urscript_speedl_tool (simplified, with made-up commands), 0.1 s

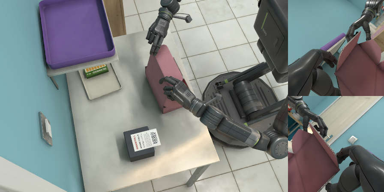R 30 1042 732, -36 72 -59, -15 -67 -73, 59, tips 15 10 124, 23 83 126, 7 84 125, -10 40 66, -22 39 60. L 77 1041 539, -66 64 39, 39 74 -55, 61, tips 13 -8 124, 24 -84 125, 6 -85 125, -10 -41 66, -22 -39 60. Base. Camera 1249, -1 90 44, 100 2 0

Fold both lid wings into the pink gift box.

right: speedl(in_tool([0.000, 0.000, 0.000, 0.00, 0.00, 0.00]), a=5)
right: rq_move(105)
right: set_thumb([0.000, 0.000, 0.000])
right: set_index([0.000, 0.000, 0.000])
right: set_middle([0.000, 0.000, 0.000])
right: set_ring([0.000, 0.000, 0.000])
right: set_little([0.000, 0.000, 0.000])
left: speedl(in_tool([0.000, 0.000, 0.000, 0.00, 0.00, 0.00]), a=5)
left: rq_move(97)
left: set_thumb([0.017, -0.006, -0.002])
left: set_index([0.000, 0.000, 0.000])
left: set_middle([0.000, 0.000, 0.000])
left: set_ring([0.000, 0.000, 0.000])
left: set_little([0.000, 0.000, 0.000])
set_base([0.000, 0.000, 0.00])
